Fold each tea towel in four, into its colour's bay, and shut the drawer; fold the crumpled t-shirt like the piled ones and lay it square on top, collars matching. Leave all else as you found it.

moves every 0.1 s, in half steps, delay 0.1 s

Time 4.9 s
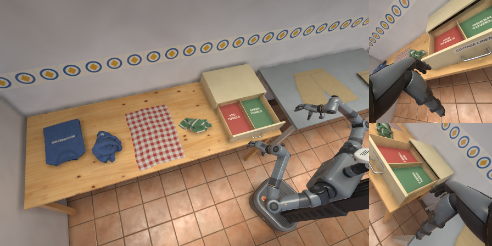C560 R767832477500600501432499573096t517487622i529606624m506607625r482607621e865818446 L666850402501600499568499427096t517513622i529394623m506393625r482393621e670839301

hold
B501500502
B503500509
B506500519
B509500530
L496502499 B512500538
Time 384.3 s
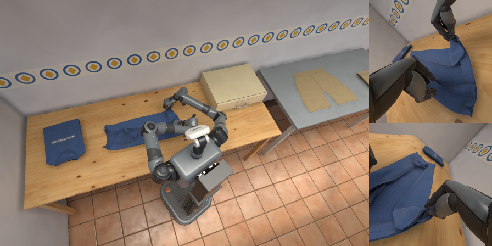C560 R494865494492600498402491480000t514540624i524548624m506553625r487548621e595834457 L514869451492600502596508473028t515476623i525433627m506430626r486433622e467792403

L528536510i500496498
L527536509501500498500
L526538511e527538501
L522540510t501499501i500501500e527546499
L519538507e522540495
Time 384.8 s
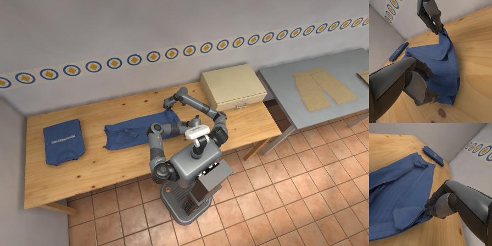C560 R494865494492600498402491480000t514540624i524548624m506553625r487548621e595834457 L522879454494600501596506473043t516483623i526423625m506424625r485424621e476800404

L515532506e516532494
L510520503e511522497
L504508501
hold
hold
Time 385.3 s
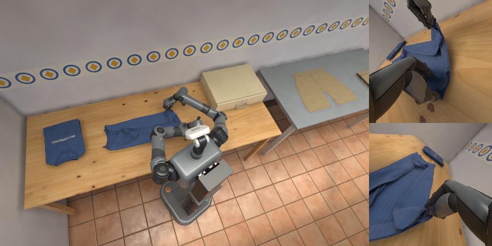C560 R494865494492600498402491480000t514540624i524548624m506553625r487548621e595834457 L526886455494600501596506473042t517482624i526424625m506424625r485424621e481807403

hold
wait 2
L500506500
L500518500
L498524499
L498518499
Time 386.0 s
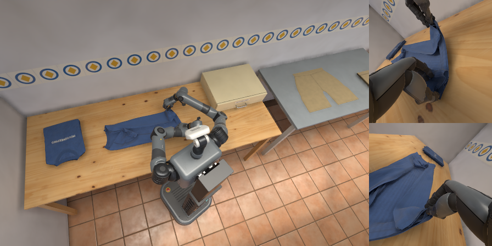C560 R494865494492600498402491480000t514540624i524548624m506553625r487548621e595834457 L526889455494600502596506473042t517482624i526424625m506424625r485424621e481808403

L500512500
L498510499
L498508499t500501500
hold
L500506500
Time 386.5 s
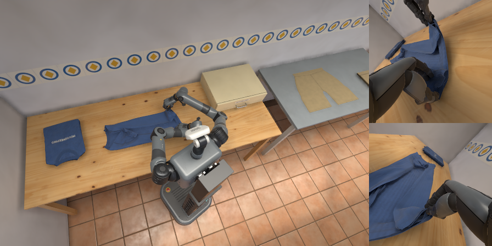C560 R494865494491600498402491480000t514540624i524548624m506553625r487548621e595834457 L526889455495600502596506473042t517482624i526424625m506424625r485424621e481809403

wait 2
Lm500500499
hold
Lt500501500
hold
Lt500497500i500504500m500503501r500504500
Lt500496500i499505500m500504501r500505500
Li499506500r500505500
Lt500496500i499506500m500505500r500505500
Lt500496500i499506500m500506500r500505500
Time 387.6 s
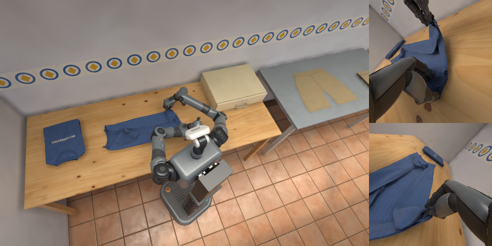C560 R494865494491600498402491480000t514540624i524548624m506553625r487548621e595834457 L526889455494600502596506473037t517481623i526428625m506427625r485429621e481809403

Lt500496500i499506500r500505500
Lt500496500i499507499m500506499r500505500
Lt500495500i499507499m500506499r500505500
Li499507500m500506500r500505500
Lt501495500m500505500r500505500
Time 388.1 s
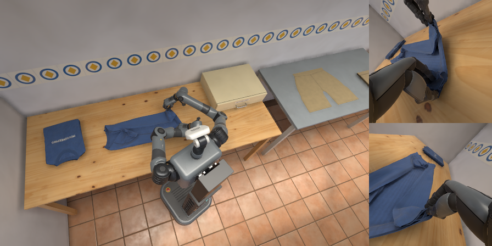C560 R494865494491600498402491480000t514540624i524548624m506553625r487548621e595834457 L526889455494600502596506473026t516478624i525436625m506434624r486436621e481809403

Lt501495500i499506500m500505500r500505500
Lt501494500i499508499m500506500r500505500
L501508498t500494500i499508499m500505500r500505500
Lt500494500i499508499m500505500r500505500
L501506498t500494500i499508499m500506500r500505500
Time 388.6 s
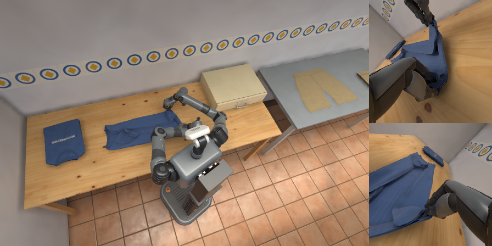C560 R494865494492600498402491480000t514540624i524548624m506553625r487548621e595834457 L525889455494600502596507473013t517472624i524443626m506441625r487443621e481809403

Lt500494500i499508499m500506500r500505500
Lt500493500i500502499m500506500r501506500
Lt500492499
Lt501488497i499507498m500505498
Lt503474490i499516493m500509495
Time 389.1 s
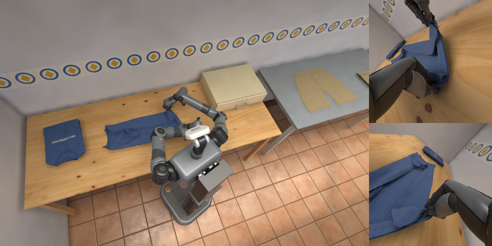C560 R494865494492600498402491480000t514540624i524548624m506553625r487548621e595834457 L525889455494600502596507473004t517468625i524449625m506446626r487451621e481809403

Lt505463482i498523489m500513493
Lt505462481i498524488
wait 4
L499494498e491508495
L495480497
L487464494
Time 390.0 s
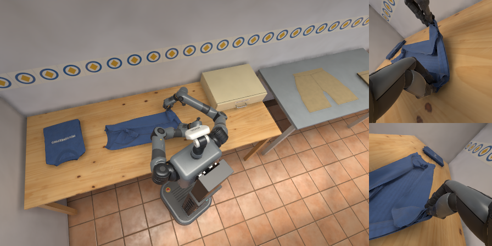C560 R494865494491600498402491480000t514540624i524548624m506553625r487548621e595834457 L525889455494600502596507473000t516464624i524448625m506448625r487452621e481810403

L481452493
L475450491499502502500t507466483
L473454491
L470456490501500502500e466472497
L468458487e469454500
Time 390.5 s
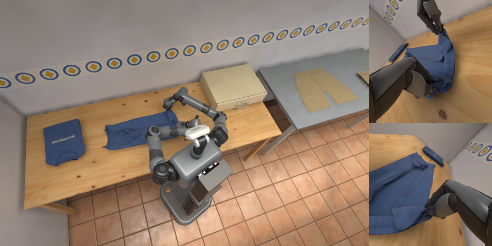C560 R494865494491600498402491480000t514540624i524548624m506553625r487548621e595834457 L520877453493600502596507472000t515462623i524449625m506449625r487452621e472805402

L462460486501500504500e473438501
L460464485e470442496
L466470489
L473480491499498502500
L485490496
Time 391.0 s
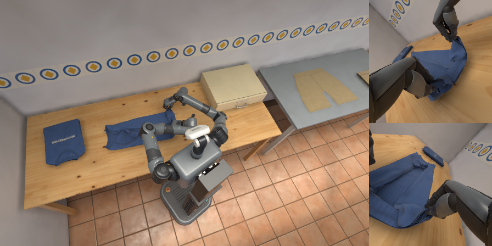C560 R494865494491600498402491480000t514540624i524548624m506553625r487548621e595834457 L510867450491600503596509472000t515462623i524449625m506449625r487452621e463792401

L494496498
hold
hold
hold
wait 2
R499498498 L498498499
